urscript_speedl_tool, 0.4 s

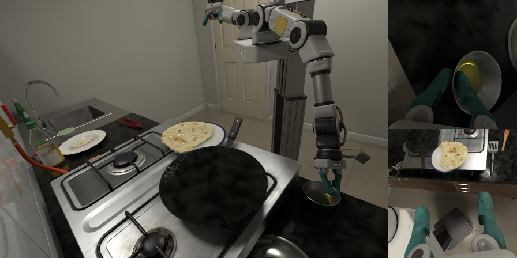R 94 -2 1090, -30 73 -61, -90 0 44, 72. L 346 494 415, -15 77 -62, -94 -31 -15, 3. Camera 534, -7 47 88, 99 15 0

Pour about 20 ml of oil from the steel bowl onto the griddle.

speedl(in_tool([0.000, 0.000, 0.000, 0.00, 0.00, 0.00]), a=5) # right
rq_move(0) # right
speedl(in_tool([0.089, 0.063, -0.120, -0.02, -0.01, 0.09]), a=5) # left
rq_move(255) # left
